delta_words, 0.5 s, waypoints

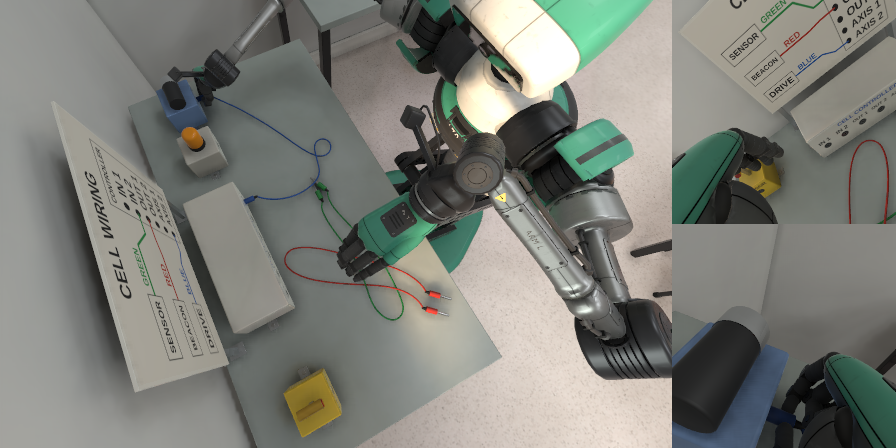R -390 780 644, -32 93 -16, -44 0 90, 0, tips 16 36 105, 19 58 107, 6 45 63, -10 43 56, -22 42 51. L 61 517 145, 0 100 0, 88 0 47, 96, tips 15 12 123, 21 -106 124, 4 -106 125, -13 -107 122, -28 -104 102. Base. Camera 814, 0 95 32, 100 0 0

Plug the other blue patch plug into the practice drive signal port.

R right 2 up 1 away 2 tipaway 0 open 1t500498500i500501500m500500500r500500500l500500500 L left 1 near 1 B500500500
